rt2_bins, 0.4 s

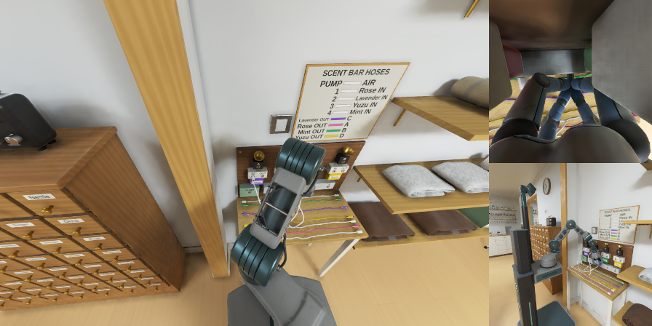R 551 -206 108, 27 -17 -95, -74 -67 -9, 7, tips 0 -14 155, 15 0 156, 0 12 159, -9 0 158. Base. Camera 21 154 810, 75 -8 -66, -11 -99 0

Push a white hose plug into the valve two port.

0 124 127 129 128 128 128 255 128 128 128 128 128 128 128 128 128 128 128 128 128 128 128
